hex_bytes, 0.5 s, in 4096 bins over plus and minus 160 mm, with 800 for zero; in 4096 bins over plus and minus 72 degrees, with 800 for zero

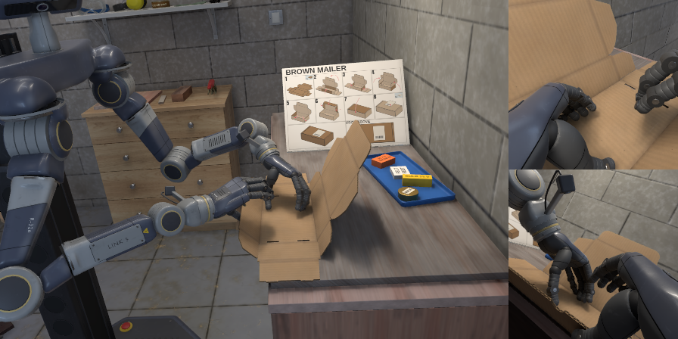R -42 490 892, 57 67 47, 64 -72 24, 68, tips 15 3 124, 21 85 126, 4 86 125, -13 86 122, -28 88 109. L 30 530 939, -14 83 -54, -89 14 43, 70, tips 16 -4 124, 21 -89 125, 4 -89 125, -13 -90 122, -27 -91 109. Base. Camera 1390, -4 41 91, 100 9 0

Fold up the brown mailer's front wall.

74888F8BCA6571D9757968018458018008008008008008008008008008008008008008008008008008004817F2802805800800800800800800800800800800800800800800800
